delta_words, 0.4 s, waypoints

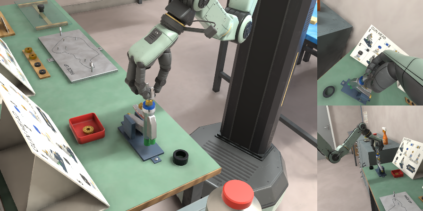R 3 531 785, 0 100 0, -85 0 -52, 19, tips 20 36 148, 31 73 150, 9 75 150, -14 52 67. Base. Camera 747, 3 60 80, 100 -5 0

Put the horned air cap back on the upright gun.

R down 9 close 15t502514496i499493498m500494498r500500500 B500500500
